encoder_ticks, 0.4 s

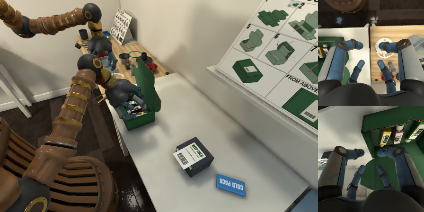R joints 73 17 -121 122 -14 -99 14, 529 -50 135, 51 -13 -85, 74 57 36, 61, tips 0 -40 179, 39 0 179, 0 40 179, -39 0 179. L joints 86 46 -103 127 47 -106 -6, 475 324 176, 0 0 -100, -71 70 0, 70, tips 0 45 179, 45 0 179, 0 -45 179, -44 0 179. Torso joints 511. Base. Camera 367 -547 651, 36 62 -70, 88 -47 3
2877,2242,674,3438,1887,927,2204,61,0,-40,179,39,0,179,0,40,179,-39,0,179,3031,2572,873,3489,2582,838,1985,70,0,45,179,45,0,179,0,-45,179,-44,0,179,511,0,0,2048

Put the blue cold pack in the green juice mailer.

3018,2343,673,3500,2055,932,2214,98,0,-58,179,58,0,179,0,58,179,-58,0,179,3031,2573,874,3489,2582,838,1984,70,0,45,179,45,1,178,0,-44,178,-45,1,178,510,0,0,2048
